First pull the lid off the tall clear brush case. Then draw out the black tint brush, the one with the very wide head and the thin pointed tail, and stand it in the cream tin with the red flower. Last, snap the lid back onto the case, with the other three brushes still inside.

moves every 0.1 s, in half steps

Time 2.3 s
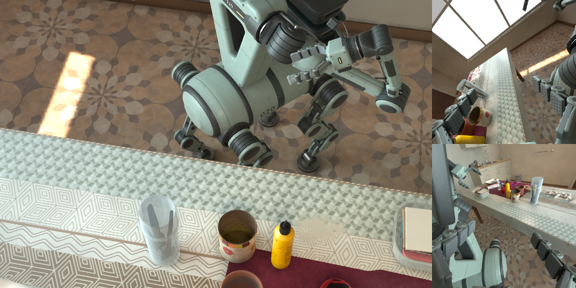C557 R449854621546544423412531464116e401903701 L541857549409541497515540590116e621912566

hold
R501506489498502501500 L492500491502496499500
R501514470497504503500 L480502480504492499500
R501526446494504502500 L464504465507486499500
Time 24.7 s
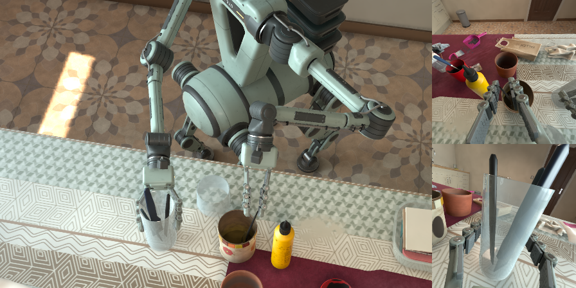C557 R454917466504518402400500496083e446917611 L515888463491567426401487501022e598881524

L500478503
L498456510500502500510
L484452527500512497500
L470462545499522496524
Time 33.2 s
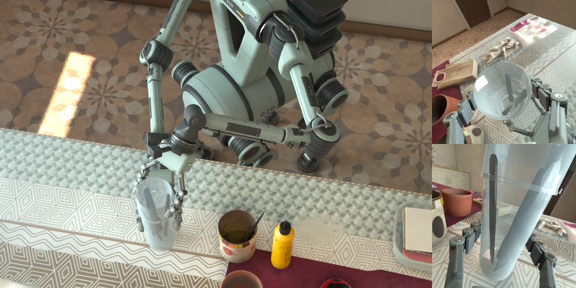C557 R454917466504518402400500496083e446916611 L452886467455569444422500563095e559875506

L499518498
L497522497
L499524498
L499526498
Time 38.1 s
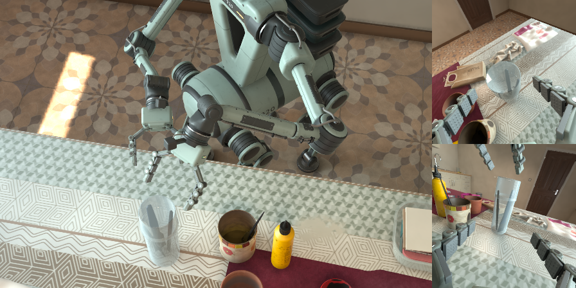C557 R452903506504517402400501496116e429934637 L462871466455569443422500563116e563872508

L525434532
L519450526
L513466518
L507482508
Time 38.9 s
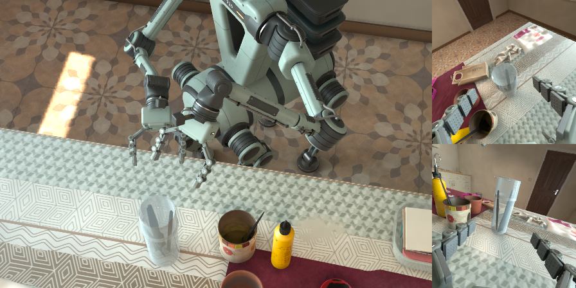C557 R452903506504517402400501496116e429934637 L467859472455569443422500563116e562869508

hold
hold
hold
hold
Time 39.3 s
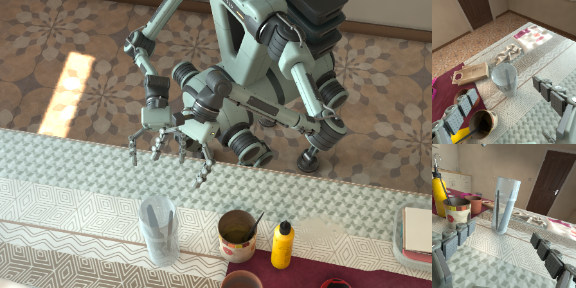C557 R452903506504517402400501496116e429934637 L467859472455569443422500563116e562869508

done
